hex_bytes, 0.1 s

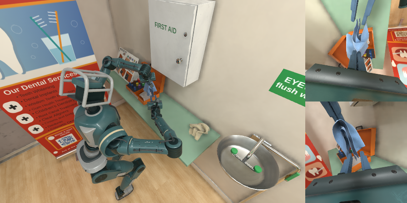R -22 748 842, -10 0 99, 99 0 10, 24. L -52 646 890, 6 87 50, -99 12 -10, 2. Base. Camera 935, -3 69 73, 100 4 0

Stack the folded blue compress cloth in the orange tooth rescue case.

7FE80B854800800800C82800800800800800800FFF800800800
